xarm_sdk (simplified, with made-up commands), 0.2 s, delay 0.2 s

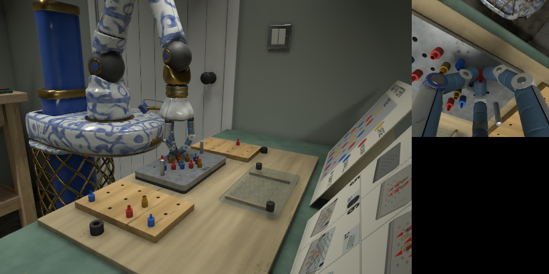R 359 -39 54, -1 0 -100, 1 100 0, 7, tips 0 -11 146, 10 6 146, -9 5 146. Base. Camera 764 -625 301, -45 85 -28, 88 48 3
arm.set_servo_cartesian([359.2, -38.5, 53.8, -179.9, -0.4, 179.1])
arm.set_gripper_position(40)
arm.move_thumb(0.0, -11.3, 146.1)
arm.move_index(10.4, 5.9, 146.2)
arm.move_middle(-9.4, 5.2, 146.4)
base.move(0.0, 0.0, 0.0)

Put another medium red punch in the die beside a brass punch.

arm.set_servo_cartesian([359.5, -38.2, 50.8, -179.9, -0.4, 179.2])
arm.set_gripper_position(56)
arm.move_thumb(0.0, -13.2, 146.3)
arm.move_index(12.0, 7.0, 146.3)
arm.move_middle(-10.4, 5.2, 146.4)
base.move(0.1, -0.2, 0.0)
